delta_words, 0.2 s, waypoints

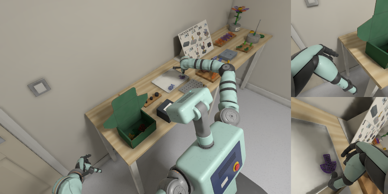R 245 846 1089, 0 100 0, 24 0 97, 30, tips 12 10 91, 13 69 92, 5 37 62. L -293 724 311, 42 82 38, 67 0 -74, 61, tips 13 11 103, 13 -89 104, 5 -37 63. Base. Camera 1698, -5 71 70, 100 8 0

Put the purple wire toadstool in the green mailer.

R right 1 down 35 away 2 tipaway 0 open 1t500500500i500501500m500500500 L right 0 tipaway 0 open 1t500500500i499500500m500500500 B500500500
